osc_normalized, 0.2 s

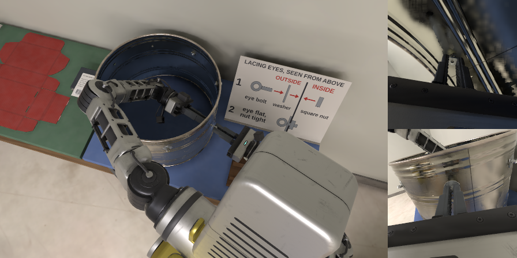R 364 239 205, -8 100 0, 100 8 0, 6. L 359 302 206, 7 -100 0, 71 5 -70, 15. Base. Camera -7 46 1117, 32 25 -91, 64 -77 1

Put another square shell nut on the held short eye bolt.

[-0.003, 0.024, -0.006, 0.000, 0.000, 0.000, 1.00, 0.000, 0.000, 0.000, 0.000, 0.000, 0.000, 1.00, 0.000, 0.000, 0.000]
